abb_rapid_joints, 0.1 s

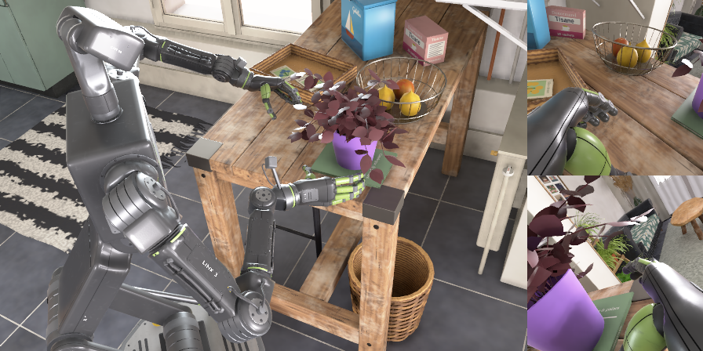R joints 30 33 -63 118 145 64 -29, 518 -49 63, 70 67 -24, 71 -70 12, 96, tips 15 -32 111, 21 124 112, 4 124 114, -13 125 110, -28 117 92. L joints 70 82 -87 115 55 -18 83, 496 282 59, 25 -66 -71, -96 -28 -8, 78, tips 15 0 124, 21 -94 126, 4 -93 125, -12 -94 122, -27 -92 108. Torso joints 409. Camera 139 -993 949, 15 74 -66, 95 -28 -10
T_ROB_R: MoveAbsJ [30.0,32.9,-62.6,118.3,144.9,63.7,-28.7], vmax, fine, tool0;
T_ROB_R: g_MoveTo 96.0;
T_ROB_R: Set_thumb [14.7,-32.3,111.1];
T_ROB_R: Set_index [21.1,123.8,112.3];
T_ROB_R: Set_middle [3.9,124.3,113.5];
T_ROB_R: Set_ring [-12.6,124.8,109.8];
T_ROB_R: Set_little [-28.1,116.9,92.5];
T_ROB_L: MoveAbsJ [69.6,82.2,-87.5,114.7,54.8,-18.5,83.3], vmax, fine, tool0;
T_ROB_L: g_MoveTo 78.3;
T_ROB_L: Set_thumb [15.0,-0.1,124.4];
T_ROB_L: Set_index [21.2,-93.7,125.6];
T_ROB_L: Set_middle [3.7,-93.3,125.5];
T_ROB_L: Set_ring [-12.5,-94.0,121.7];
T_ROB_L: Set_little [-27.0,-92.2,108.0];
Set_torso [408.8];

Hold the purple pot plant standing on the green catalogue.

T_ROB_R: MoveAbsJ [33.2,27.0,-62.9,111.5,145.8,62.7,-29.9], vmax, fine, tool0;
T_ROB_R: Set_thumb [14.7,-28.8,113.0];
T_ROB_R: Set_index [21.1,121.2,113.6];
T_ROB_R: Set_middle [3.8,122.9,114.6];
T_ROB_R: Set_ring [-12.6,123.0,110.8];
T_ROB_R: Set_little [-28.6,118.7,90.5];
T_ROB_L: g_MoveTo 78.5;
T_ROB_L: Set_thumb [15.0,-0.2,124.4];
T_ROB_L: Set_middle [3.7,-93.0,125.5];
T_ROB_L: Set_ring [-12.5,-94.1,121.7];
T_ROB_L: Set_little [-27.8,-94.3,106.8];
